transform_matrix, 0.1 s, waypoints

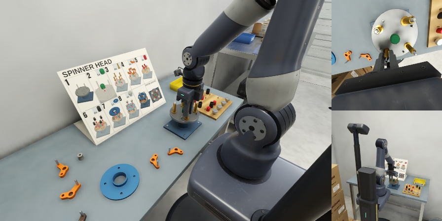R 310 -45 915, 0 0 -100, 2 -100 0, 16. Base. Camera 43 424 1314, 51 -62 -60, -76 -65 3
matrix: 1.000 0.021 0.003 0.310 0.021 -1.000 0.001 -0.045 0.003 -0.001 -1.000 0.915; gripper: 0.016
base: 0.000 0.000 0.000

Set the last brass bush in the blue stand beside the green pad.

matrix: 1.000 0.021 0.004 0.310 0.021 -1.000 0.002 -0.044 0.004 -0.001 -1.000 0.915; gripper: 0.020
